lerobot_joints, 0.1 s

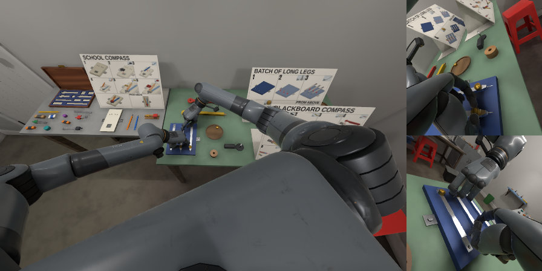R joints 33 34 -39 70 93 -71 -83, 542 -135 21, -2 14 -99, -14 98 14, 0, tips 35 77 94, 30 110 120, 6 40 65, -13 38 59. L joints 55 40 -92 102 63 -29 -9, 433 -36 23, 1 1 -100, -6 100 1, 2, tips 17 -32 107, 25 -57 109, 6 -44 66, -13 -42 59. Torso joints 739. Base. Head -24 61. Camera 109 -26 695, 44 -19 -88, -40 -92 0
{"right_j1.pos": 33.0, "right_j2.pos": 33.9, "right_j3.pos": -38.5, "right_j4.pos": 70.5, "right_j5.pos": 92.6, "right_j6.pos": -71.0, "right_j7.pos": -82.9, "right_grip.pos": 0, "right_thumb_x.pos": 35.0, "right_thumb_y.pos": 77.2, "right_thumb_z.pos": 94.1, "right_index_x.pos": 29.5, "right_index_y.pos": 109.9, "right_index_z.pos": 120.3, "right_middle_x.pos": 5.6, "right_middle_y.pos": 40.2, "right_middle_z.pos": 64.9, "right_ring_x.pos": -13.0, "right_ring_y.pos": 37.8, "right_ring_z.pos": 59.5, "left_j1.pos": 54.9, "left_j2.pos": 40.4, "left_j3.pos": -92.3, "left_j4.pos": 102.3, "left_j5.pos": 62.8, "left_j6.pos": -28.5, "left_j7.pos": -9.2, "left_grip.pos": 2, "left_thumb_x.pos": 17.1, "left_thumb_y.pos": -31.8, "left_thumb_z.pos": 107.2, "left_index_x.pos": 24.9, "left_index_y.pos": -57.1, "left_index_z.pos": 108.7, "left_middle_x.pos": 5.6, "left_middle_y.pos": -44.0, "left_middle_z.pos": 66.2, "left_ring_x.pos": -13.4, "left_ring_y.pos": -41.5, "left_ring_z.pos": 58.9, "t1.pos": 739.0, "forward.pos": 0.0, "left.pos": 0.0, "turn_left.pos": 0.0, "pan.pos": -23.7, "tilt.pos": 61.5}

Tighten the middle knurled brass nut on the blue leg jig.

{"right_j1.pos": 33.2, "right_j2.pos": 33.8, "right_j3.pos": -38.8, "right_j4.pos": 70.3, "right_j5.pos": 92.2, "right_j6.pos": -70.8, "right_j7.pos": -82.8, "right_grip.pos": 0, "right_thumb_x.pos": 35.0, "right_thumb_y.pos": 77.0, "right_thumb_z.pos": 94.3, "right_index_x.pos": 30.5, "right_index_y.pos": 106.9, "right_index_z.pos": 122.3, "right_middle_x.pos": 5.6, "right_middle_y.pos": 39.6, "right_middle_z.pos": 65.0, "right_ring_x.pos": -12.8, "right_ring_y.pos": 37.8, "right_ring_z.pos": 59.4, "left_j1.pos": 61.6, "left_j2.pos": 36.9, "left_j3.pos": -93.3, "left_j4.pos": 96.2, "left_j5.pos": 91.7, "left_j6.pos": -32.8, "left_j7.pos": -42.6, "left_grip.pos": 0, "left_thumb_x.pos": 18.1, "left_thumb_y.pos": -37.8, "left_thumb_z.pos": 105.2, "left_index_x.pos": 24.9, "left_index_y.pos": -51.1, "left_index_z.pos": 105.7, "left_middle_x.pos": 5.6, "left_middle_y.pos": -45.0, "left_middle_z.pos": 64.2, "left_ring_x.pos": -13.4, "left_ring_y.pos": -42.5, "left_ring_z.pos": 56.9, "t1.pos": 738.8, "forward.pos": 0.1, "left.pos": 0.0, "turn_left.pos": 0.0, "pan.pos": -23.6, "tilt.pos": 61.4}
